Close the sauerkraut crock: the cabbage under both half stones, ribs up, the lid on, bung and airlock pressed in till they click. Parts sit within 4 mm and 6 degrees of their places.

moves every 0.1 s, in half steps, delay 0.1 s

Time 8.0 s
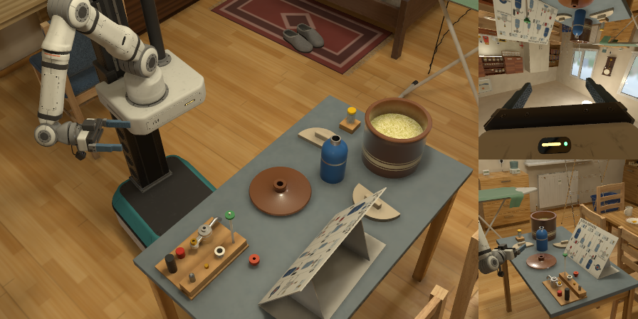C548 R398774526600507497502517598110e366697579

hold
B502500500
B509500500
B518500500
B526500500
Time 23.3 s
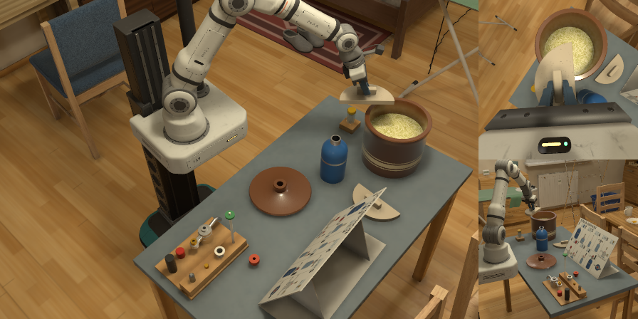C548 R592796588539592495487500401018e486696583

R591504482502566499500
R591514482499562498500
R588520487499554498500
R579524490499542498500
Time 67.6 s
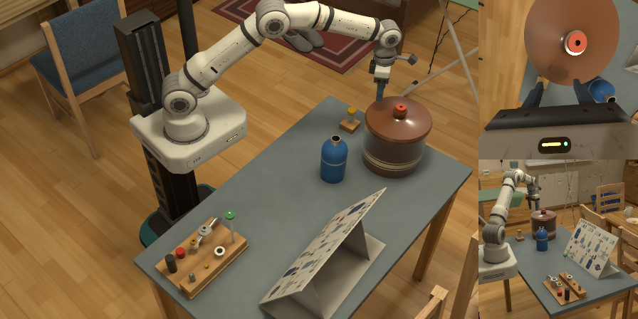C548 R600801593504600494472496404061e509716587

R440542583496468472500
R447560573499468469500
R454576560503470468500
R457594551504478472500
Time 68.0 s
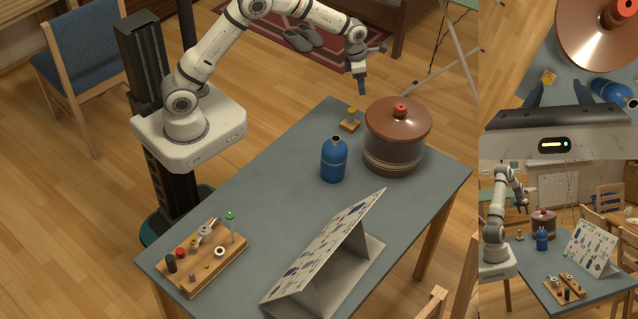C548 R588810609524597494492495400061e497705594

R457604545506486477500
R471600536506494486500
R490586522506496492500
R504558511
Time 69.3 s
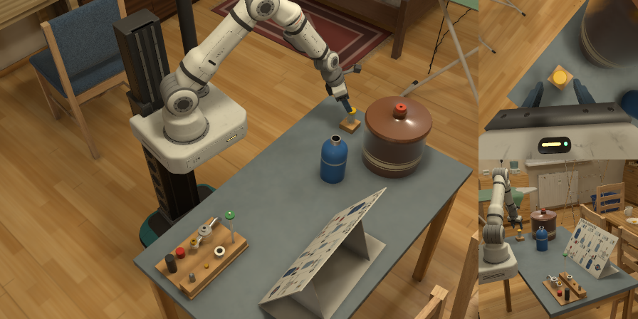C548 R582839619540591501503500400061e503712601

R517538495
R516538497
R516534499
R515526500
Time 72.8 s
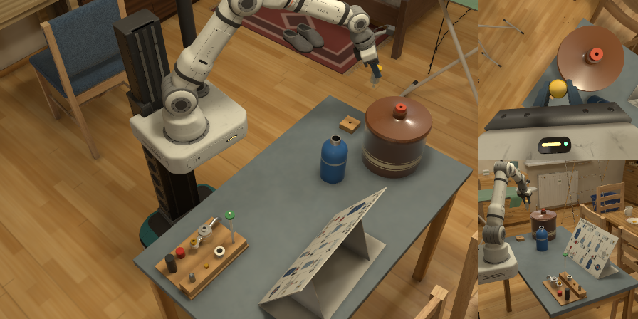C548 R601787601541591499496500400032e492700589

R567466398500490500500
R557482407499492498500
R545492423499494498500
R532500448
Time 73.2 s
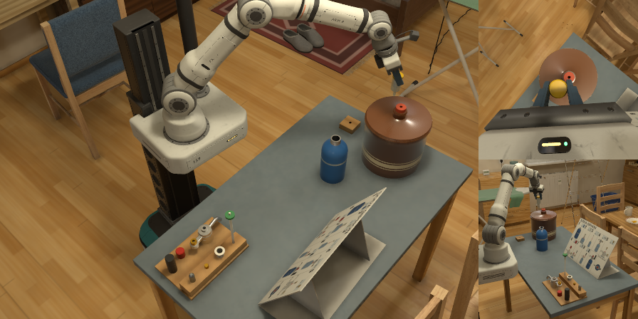C548 R614781581541591501502500400032e499705581

R522504468
R509504487
hold
hold
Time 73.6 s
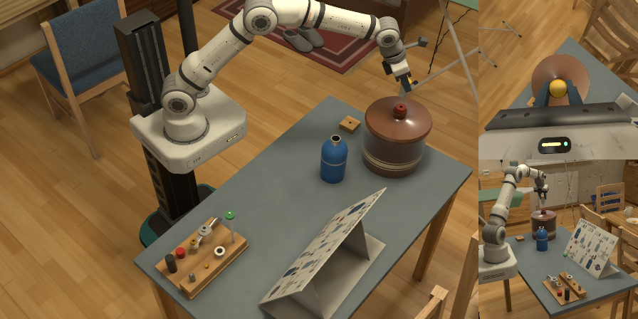C548 R617781576541591501503500400032e503708577

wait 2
R499508498
R501516497
R501524497
R502524499
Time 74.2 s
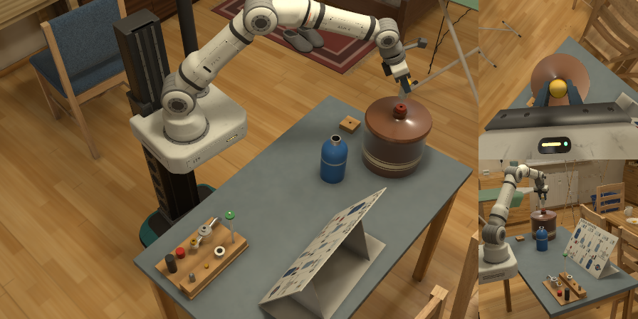C548 R617783575541591501503500400032e503709577

R498524501
R498520501
R500516500
R500510500
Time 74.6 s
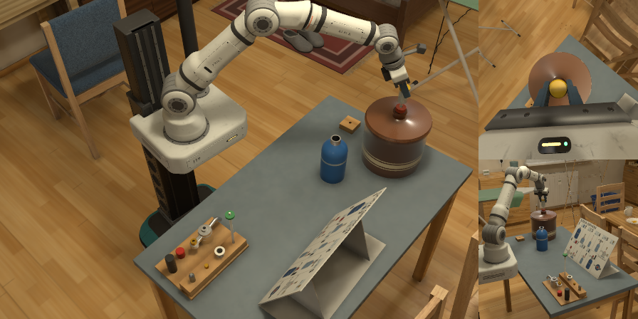C548 R618788575541591501503500400032e504710577

R500506500
hold
hold
hold
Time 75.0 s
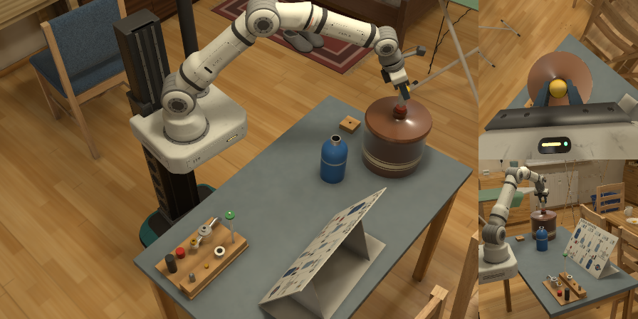C548 R618789575541591501503500400032e505710577

hold
R500506500
R500512500
R500516500
R500516500
R498516501
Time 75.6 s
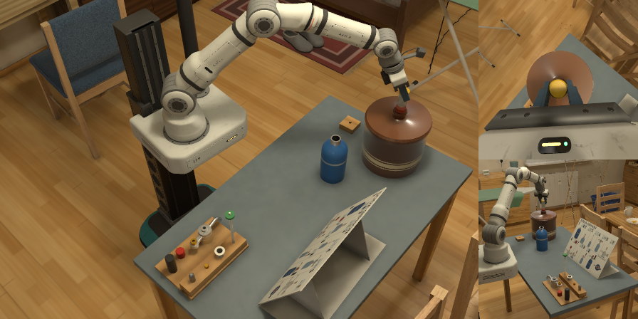C548 R618791575541591501503500400032e505711577

R498518501
R500520500
hold
hold
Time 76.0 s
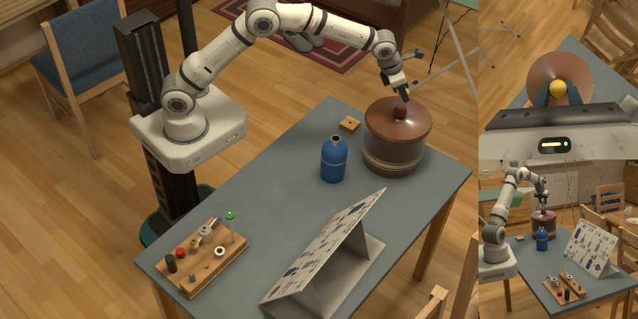C548 R618792575542591501503500400032e505710577

R500518500
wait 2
R500512500
R500508500
R500502500
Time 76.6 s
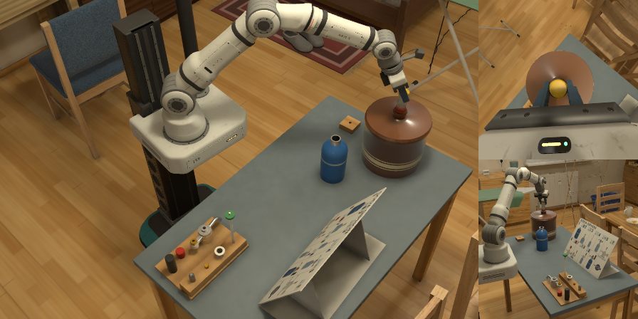C548 R618792575542591501503500400032e505711577

R500498500
R500496500
hold
hold
hold
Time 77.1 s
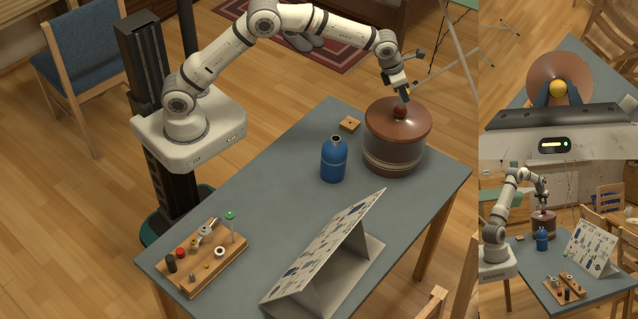C548 R618792575541591501503500400032e505711577

hold
R500498500500500500520
hold
hold
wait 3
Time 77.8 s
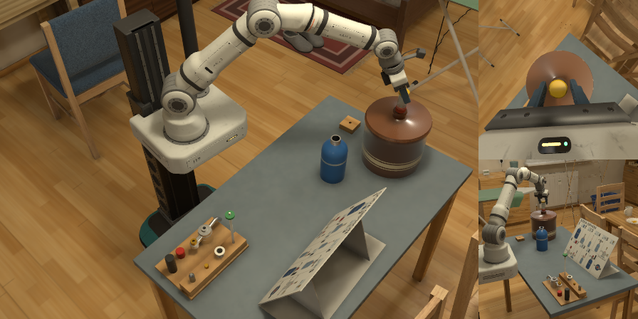C548 R618792575541591501503500400051e505711577

R496492499
R492480500
R483462499
R475446499
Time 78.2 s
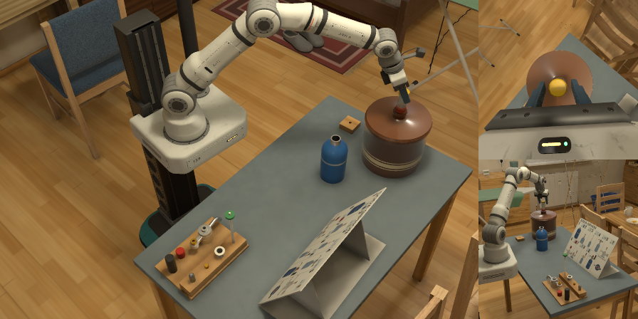C548 R617790575541591501503500400052e504710577

R458426500
R444416501500498500500
R440422502
R444436503500500500500
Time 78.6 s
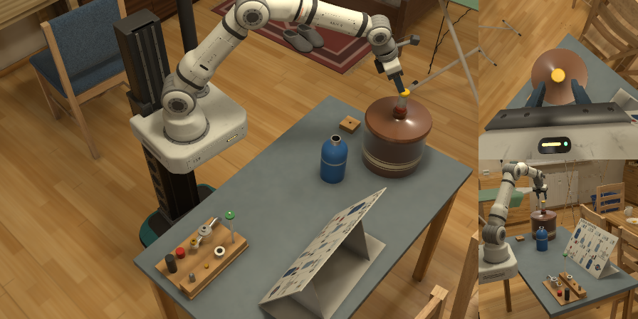C548 R610777575541591501504500400052e495702577

R461458502501502502500
R475474501
R487490500
hold
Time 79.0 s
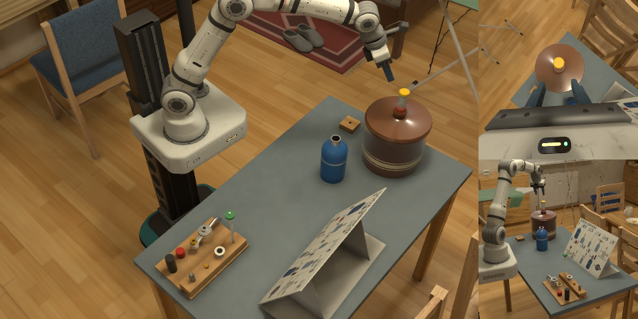C548 R601767576541591501503500400052e486695577

hold
hold
hold
hold
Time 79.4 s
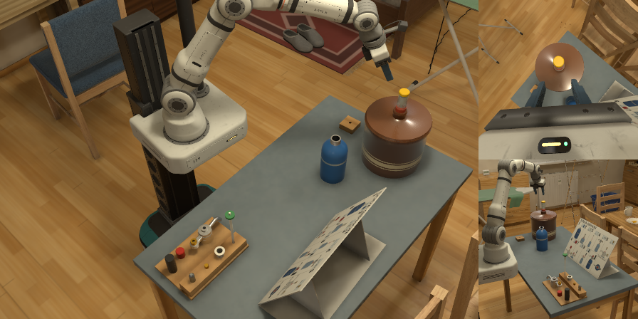C548 R600767576540591501503500400052e486695577

R500498500
hold
hold
hold
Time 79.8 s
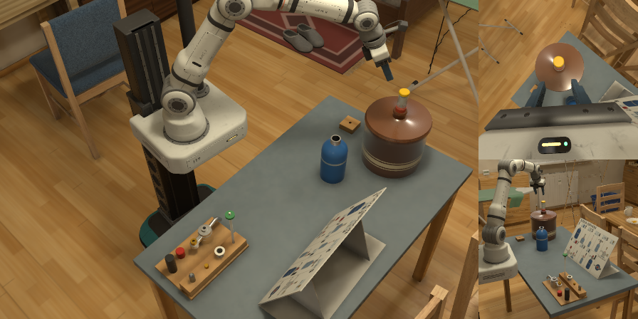C548 R600767576540591501503500400052e486695577

done
